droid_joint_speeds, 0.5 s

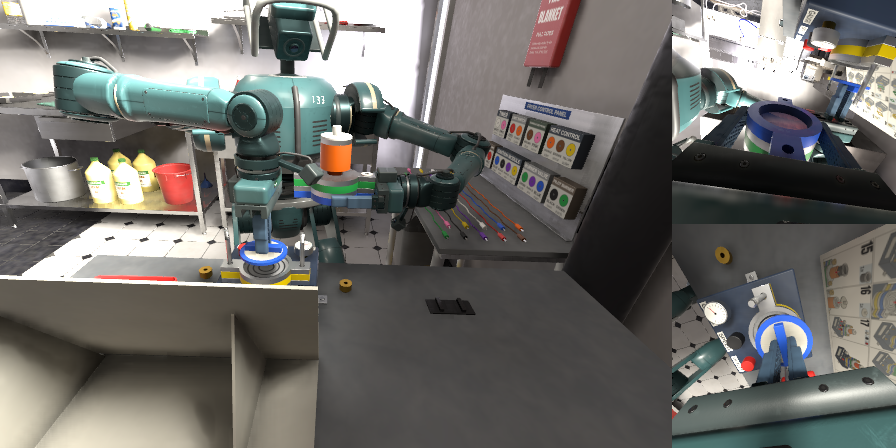R joints 106 31 -100 91 -76 88 -11, 489 -128 975, 0 0 -100, 94 -34 0, 11. L joints 73 49 -82 100 -13 56 88, 401 30 1024, -30 -95 -4, 95 -30 -1, 94. Torso joints 340. Base. Camera 969 -167 1253, -84 29 -45, 30 95 5

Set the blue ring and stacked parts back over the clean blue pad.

[-0.04, 0.02, -0.02, 0.09, -0.05, -0.05, 0.02, 1.00, 0.00, 0.00, 0.00, 0.00, 0.00, 0.00, 0.00, 0.24, 0.000, 0.000, 0.000, 0.000]
